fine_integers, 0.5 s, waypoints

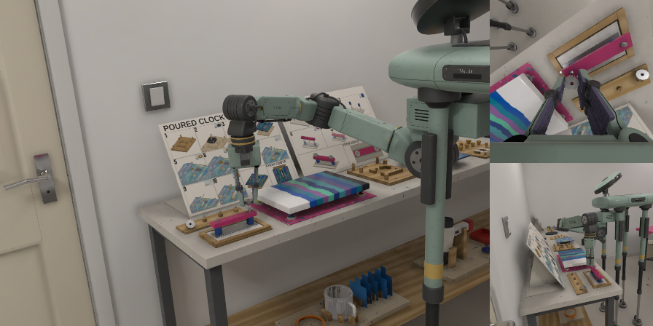R 462 450 86, 0 0 -100, 50 87 0, 23. Base. Camera -660 1100 539, 83 -48 -26, -52 -85 -9
46241,44985,8627,8119,30313,-6,2286,0,0,0

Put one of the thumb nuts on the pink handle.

45393,45536,8123,8126,30378,72,1651,2,-4,0
